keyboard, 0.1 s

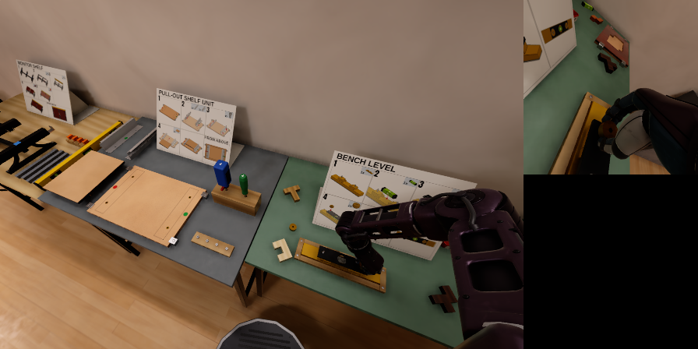R 324 698 211, 0 100 0, 82 0 -58, 19, tips 11 23 104, 20 53 105, 6 56 106, -8 36 47, -19 35 43. Base. Camera 1586, 0 77 64, 100 0 0

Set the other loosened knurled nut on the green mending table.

> r1 q1 x15 thumb 1 -1 0 index 0 1 1
